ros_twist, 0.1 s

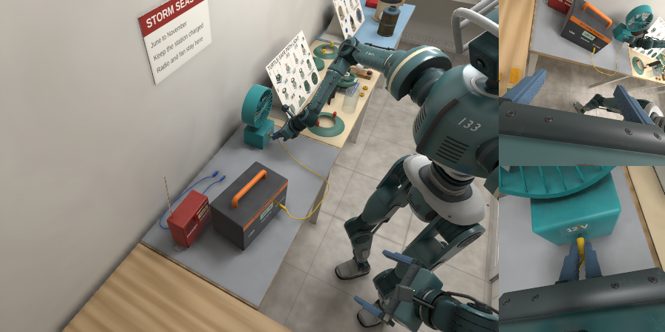R 380 -521 60, 47 -47 -75, -71 -70 -1, 10. L 447 277 359, 22 -76 -61, -78 -52 35, 110. Base. Camera 791 482 1053, -18 -64 -74, -96 28 -1

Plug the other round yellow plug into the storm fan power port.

right_twist: {linear: {x: 0.029, y: -0.040, z: 0.007}, angular: {x: -0.06, y: -0.06, z: -0.05}}
right_gripper: {position: 0.000}
left_twist: {linear: {x: 0.000, y: 0.000, z: 0.000}, angular: {x: 0.00, y: 0.00, z: 0.00}}
left_gripper: {position: 0.110}
cmd_vel: {linear: {x: 0.000, y: 0.000}, angular: {z: 0.00}}
